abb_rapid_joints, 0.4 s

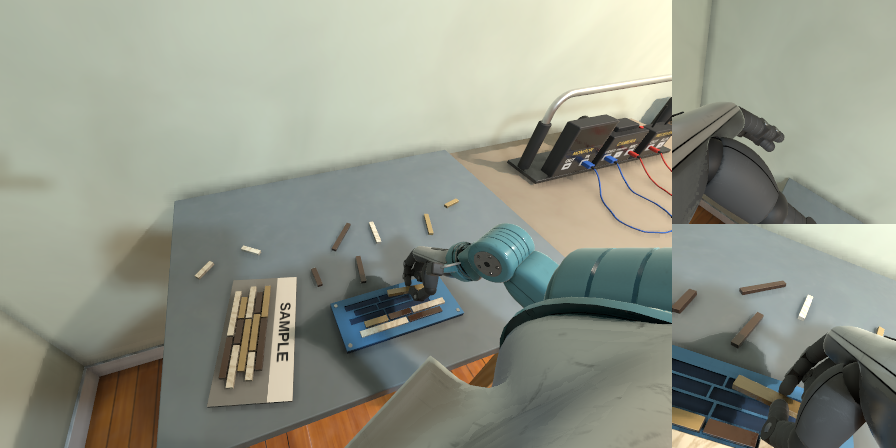R joints -37 28 33 133 41 -68 40, 278 -395 897, 6 37 -93, 82 -54 -17, 2, tips 18 34 106, 19 57 108, 7 45 63. L joints 97 28 -27 108 68 -103 107, 461 95 1454, 22 -83 -50, -94 -32 11, 96, tips 15 12 123, 21 -106 124, 4 -106 125. Torso joints 370. Base. Head -41 44. Camera 110 -53 1429, 54 -47 -70, -65 -76 0
T_ROB_R: MoveAbsJ [-36.6,27.6,32.8,133.3,40.8,-68.0,39.7], vmax, fine, tool0;
T_ROB_R: g_MoveTo 1.9;
T_ROB_R: Set_thumb [18.0,34.0,106.2];
T_ROB_R: Set_index [18.7,56.8,107.7];
T_ROB_R: Set_middle [6.7,45.0,62.9];
T_ROB_L: MoveAbsJ [97.3,27.8,-27.3,108.2,68.0,-102.9,107.1], vmax, fine, tool0;
T_ROB_L: g_MoveTo 96.0;
T_ROB_L: Set_thumb [15.1,11.9,123.1];
T_ROB_L: Set_index [21.2,-105.6,124.3];
T_ROB_L: Set_middle [4.1,-106.2,125.3];
Set_torso [369.7];
Set_base [0.0,0.0,0.0];
Set_head [-40.7,44.4];

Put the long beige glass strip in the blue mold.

T_ROB_R: MoveAbsJ [-38.8,28.8,30.8,132.1,43.9,-65.2,33.8], vmax, fine, tool0;
T_ROB_R: g_MoveTo 0.0;
T_ROB_R: Set_thumb [18.1,38.9,103.7];
T_ROB_R: Set_index [19.6,51.7,104.6];
T_ROB_R: Set_middle [6.6,44.5,63.5];
Set_base [-0.2,0.0,0.0];
